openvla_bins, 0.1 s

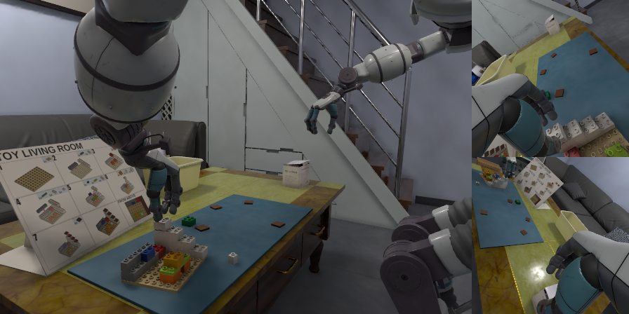R 377 -119 1339, -2 99 16, -98 2 -20, 50, tips 22 23 153, 30 93 155, 6 93 154. L -176 129 745, -1 98 19, -29 18 -94, 29, tips 21 -33 153, 33 -83 155, 9 -83 155. Camera 369, 1 -99 -16

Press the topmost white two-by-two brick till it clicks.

128 128 128 128 128 128 106 128 128 128 128 128 128 128 128 128 128 128 128 128 128 128 63 128 128 128 128 128 128 128 128 128
